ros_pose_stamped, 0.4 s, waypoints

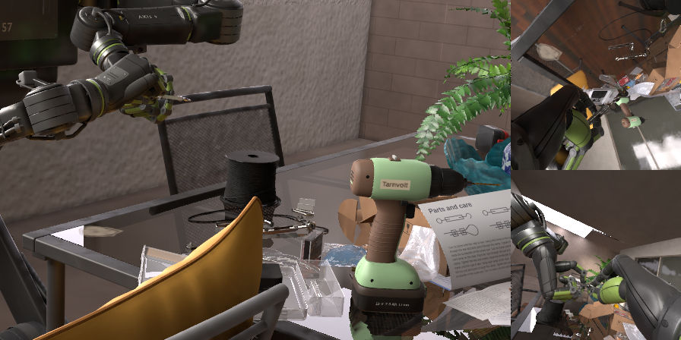R 467 -41 253, -11 88 -47, 24 48 85, 0, tips 16 41 125, 17 53 126, 6 44 66, -10 42 59, -21 41 53. L 467 9 241, 100 2 3, -4 13 99, 0, tips 18 -36 107, 19 -53 108, 6 -45 62, -10 -43 56, -22 -41 51. Camera 1436 -1062 481, -57 78 -24, 80 60 7
right_pose: {position: {x: 0.4669, y: -0.0407, z: 0.2529}, orientation: {x: -0.075, y: -0.853, z: -0.505, w: 0.107}}
right_gripper: {position: 0.0000}
right_thumb: {thumb_x: 0.0162, thumb_y: 0.0406, thumb_z: 0.1247}
right_index: {index_x: 0.0165, index_y: 0.0525, index_z: 0.1258}
right_middle: {middle_x: 0.0064, middle_y: 0.0440, middle_z: 0.0662}
right_ring: {ring_x: -0.0101, ring_y: 0.0418, ring_z: 0.0587}
right_little: {little_x: -0.0215, little_y: 0.0410, little_z: 0.0530}
left_pose: {position: {x: 0.4667, y: 0.0090, z: 0.2410}, orientation: {x: 0.453, y: 0.528, z: 0.481, w: 0.534}}
left_gripper: {position: 0.0000}
left_thumb: {thumb_x: 0.0185, thumb_y: -0.0357, thumb_z: 0.1065}
left_index: {index_x: 0.0189, index_y: -0.0527, index_z: 0.1083}
left_middle: {middle_x: 0.0064, middle_y: -0.0453, middle_z: 0.0623}
left_ring: {ring_x: -0.0103, ring_y: -0.0431, ring_z: 0.0556}
left_little: {little_x: -0.0219, little_y: -0.0415, little_z: 0.0509}

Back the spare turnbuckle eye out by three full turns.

right_pose: {position: {x: 0.4667, y: -0.0408, z: 0.2518}, orientation: {x: -0.075, y: -0.854, z: -0.504, w: 0.107}}
right_gripper: {position: 0.0005}
right_thumb: {thumb_x: 0.0167, thumb_y: 0.0421, thumb_z: 0.1242}
right_index: {index_x: 0.0165, index_y: 0.0506, index_z: 0.1253}
right_middle: {middle_x: 0.0065, middle_y: 0.0441, middle_z: 0.0659}
right_ring: {ring_x: -0.0103, ring_y: 0.0419, ring_z: 0.0582}
right_little: {little_x: -0.0210, little_y: 0.0410, little_z: 0.0525}
left_pose: {position: {x: 0.4667, y: 0.0086, z: 0.2413}, orientation: {x: 0.453, y: 0.528, z: 0.481, w: 0.534}}
left_gripper: {position: 0.0003}
left_thumb: {thumb_x: 0.0201, thumb_y: -0.0459, thumb_z: 0.1014}
left_index: {index_x: 0.0217, index_y: -0.0412, index_z: 0.1003}
left_middle: {middle_x: 0.0064, middle_y: -0.0454, middle_z: 0.0623}
left_ring: {ring_x: -0.0106, ring_y: -0.0435, ring_z: 0.0554}
left_little: {little_x: -0.0214, little_y: -0.0411, little_z: 0.0513}
